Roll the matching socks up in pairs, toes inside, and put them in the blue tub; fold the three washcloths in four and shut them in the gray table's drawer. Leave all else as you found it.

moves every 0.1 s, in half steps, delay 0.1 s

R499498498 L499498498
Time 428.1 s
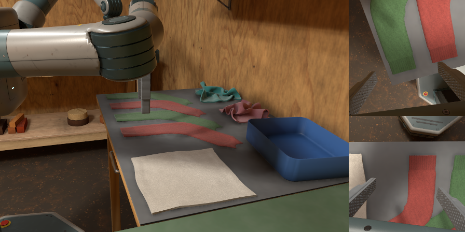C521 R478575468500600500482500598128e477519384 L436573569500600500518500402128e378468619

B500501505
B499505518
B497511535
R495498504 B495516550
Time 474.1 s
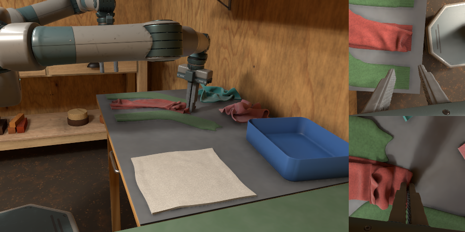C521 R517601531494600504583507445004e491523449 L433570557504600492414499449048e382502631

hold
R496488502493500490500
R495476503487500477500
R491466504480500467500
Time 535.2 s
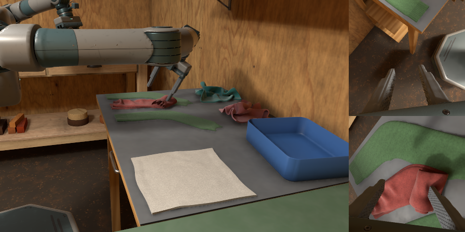C521 R484589552458588521579547461092e491527456 L387561611531594485458500409048e289521647

R498498496
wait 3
R491498500502496499500
R481498502502490499500
R474498505500486500500
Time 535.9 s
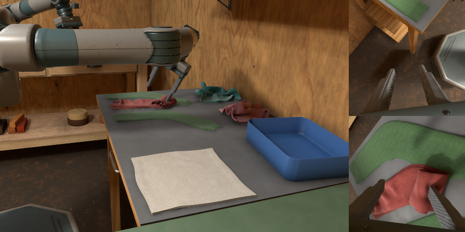C521 R484589552458588521580547462092e491527456 L387561611531594485458500409048e289521647

R471498505500484500500
R471498505500484500500
R470498503500484500500
R470498501500484500500
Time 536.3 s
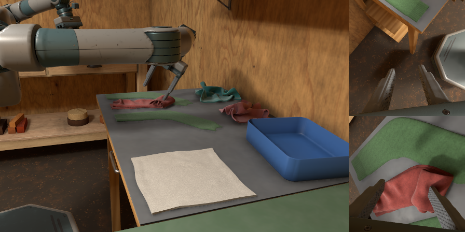C521 R479589554456588517583547469092e490527459 L387562611531594485458500409048e289521647

R470498501500484500500
R471498498501484502500
R471498498501482502500
R471500498500482500500
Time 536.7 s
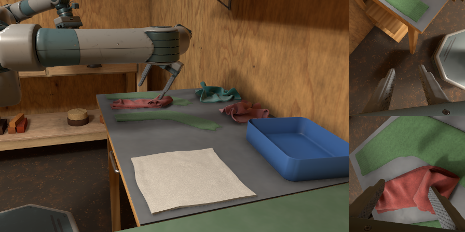C521 R474589554455588513585547476092e490528461 L387561611531594485458500409048e289521647

R471500498500482500500
R471500498500482500500
R471498496500482500500
R471498494500482500500
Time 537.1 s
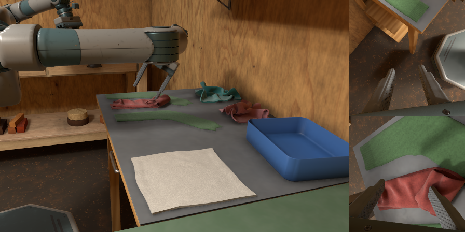C521 R470589554454588508587547485092e489528464 L387561611531594485458500409048e289521647

R471498494500484500500
R479498497500488500500
hold
R497498497
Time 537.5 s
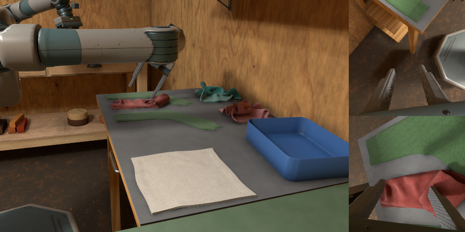C521 R466589554453588504588547493092e489528466 L387561611531594485458500409048e289521647

hold
hold
hold
R508482498499512494500
R520468500499522487507
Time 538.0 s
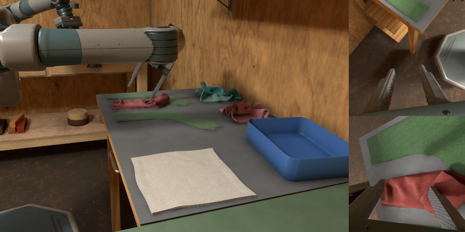C521 R465589554453588503588547493092e489528466 L387561611531594485458500409048e289521647

R533468500497530479500
R540482497495530476500
R550498494494530472500
R560508492491530471506
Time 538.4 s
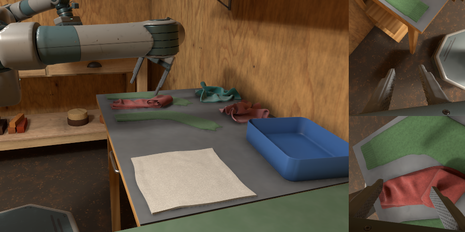C521 R471585554464593508590537478099e489521463 L387561611531594485458500409048e289521647

R569518488491530471500
R573524486492526473500
R554520488494518478500
R530512493497510488500
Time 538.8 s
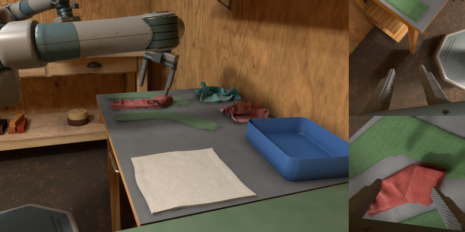C521 R482588552480598508590521462105e489518462 L387561611531594485458500409048e289521647

hold
hold
hold
R503512497498502496500
